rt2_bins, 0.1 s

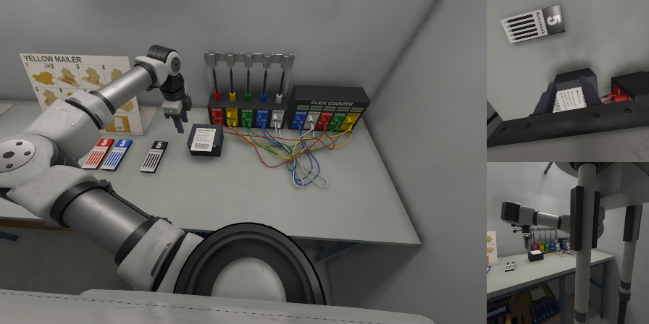R 727 255 128, 1 6 -100, 100 0 1, 46. Base. Head 4 54. Camera 243 5 585, 59 4 -81, 6 -100 0

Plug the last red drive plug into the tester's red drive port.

0 114 128 139 128 128 128 70 128 128 128 128 128
